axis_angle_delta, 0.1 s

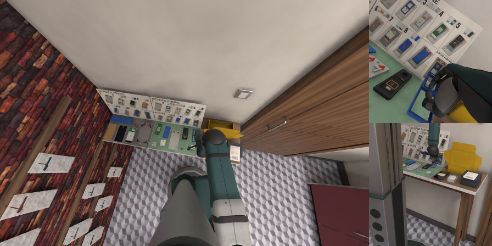R 60 507 53, -11 28 -95, 20 95 26, 2, tips 18 34 106, 19 57 108, 6 44 63. Base. Head 85 69. Camera -56 229 1077, 3 36 -93, 100 -8 0

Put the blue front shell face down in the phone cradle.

position: 0.0 0.0 0.0; rotation: -0.51 -0.18 -0.84 0.2; gripper: 0.0; thumb: 0.0 0.3 -0.2; index: 0.0 -0.3 -0.1; middle: 0.0 0.0 0.0
base: -0.5 0.0 0.0
head: -0.1 0.0
